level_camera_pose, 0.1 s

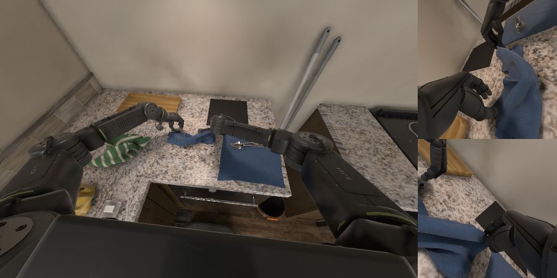R 24 578 473, -1 99 10, -5 -10 99, 0, tips 14 43 100, 17 51 106, 4 46 104, -10 43 102, -23 44 92. L -167 575 481, 1 100 1, -81 1 -58, 25, tips 12 -21 105, 18 -58 105, 4 -59 106, -10 -59 102, -24 -60 92. Base. Head 6 54. Camera 1542, 0 81 58, 100 0 0
R506645368499599510495490599000t500500500i500500500m500500500r500500500l500500500 L458644370501600501419501442025t500500500i500500500m500500500r500500500l500500500 B500500500 E500500

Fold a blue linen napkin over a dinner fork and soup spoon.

Rt503522486i500479491m500493496 L459645371501600501419501442025i500501500m500501500r500501500
